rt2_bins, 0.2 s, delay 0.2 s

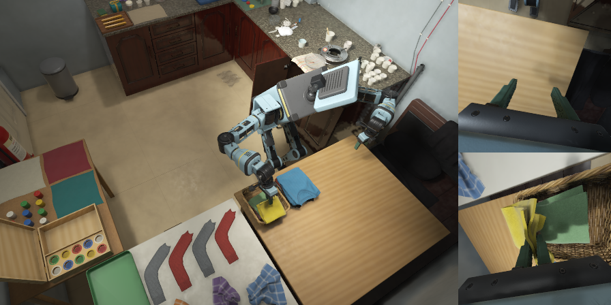R 550 -496 905, 38 3 -92, -92 -5 -38, 10. L 480 206 909, 0 1 -100, 1 100 1, 70. Base. Camera 1039 -1031 2361, -49 27 -83, 45 89 3

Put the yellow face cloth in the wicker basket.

0 118 128 120 127 132 128 243 128 128 128 128 128 128 93 128 128 128
